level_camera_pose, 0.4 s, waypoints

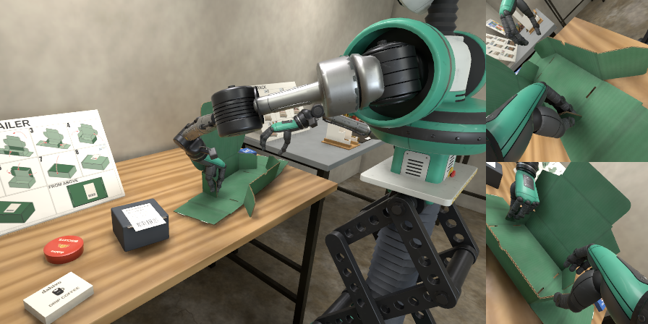R 138 406 1188, -26 96 3, -96 -27 8, 50, tips 15 14 124, 21 79 125, 4 79 125, -12 80 122, -28 82 109. L -66 486 991, -1 100 1, -71 0 -70, 0, tips 15 -39 124, 23 -51 126, 6 -51 123, -10 -44 55, -22 -42 51. Base. Camera 1308, 2 36 93, 100 -6 0
R535601547474596503404473508050t500500500i500500500m500500500r500500500l500500500 L484622498499600501429500430000t500500500i500500500m500500500r500500500l500500500 B500500500

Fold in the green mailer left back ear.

R542611557466593510411464529051l500501500 L484623497500600500429500430000t507459475i494523488m498516491r500501501
